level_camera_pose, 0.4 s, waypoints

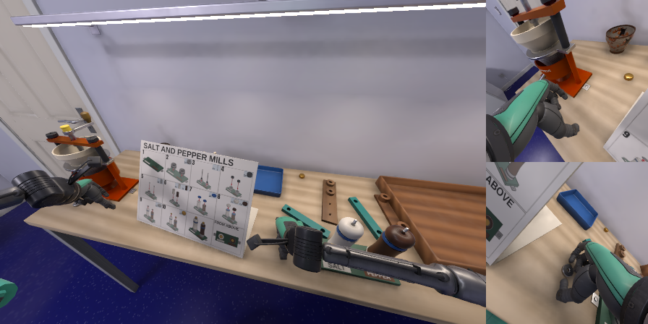R 108 512 254, 0 100 1, 5 -1 100, 24, tips 17 20 106, 17 73 107, 6 44 74, -10 40 66, -21 39 60. L -467 428 361, 19 96 21, 74 0 -67, 39, tips 15 -9 124, 15 -84 126, 6 -43 74, -10 -40 66, -21 -40 59. Base. Camera 508, -1 60 80, 100 2 0
R527628313500600501505499600024t500500500i500500500m500500500r500500500l500500500 L383607340519596521574500433039t500500500i500500500m500500500r500500500l500500500 B500500500

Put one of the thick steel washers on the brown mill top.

R527628313501600501506499600016t500505500i500495501m500500501r500500498 L383607340519596521574500433040i500499500r500500499l500500498
